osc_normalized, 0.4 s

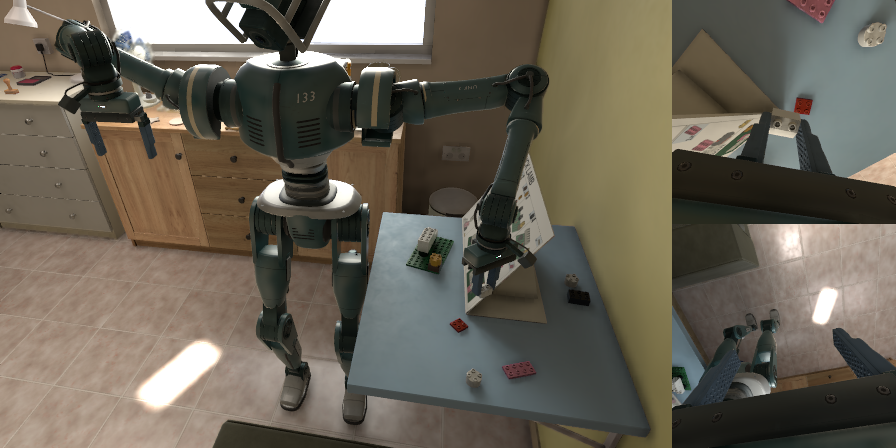R 292 -297 446, 0 0 -100, 0 -100 0, 110. L 254 484 126, 0 0 -100, 59 -81 0, 30. Base. Camera 1065 333 862, -79 -18 -58, -20 98 -4

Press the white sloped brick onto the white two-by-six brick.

[0.000, 0.000, 0.000, 0.000, 0.000, 0.000, -1.00, -0.418, -0.161, 0.005, 0.000, 0.004, -0.691, 1.00, 0.000, 0.000, 0.000]
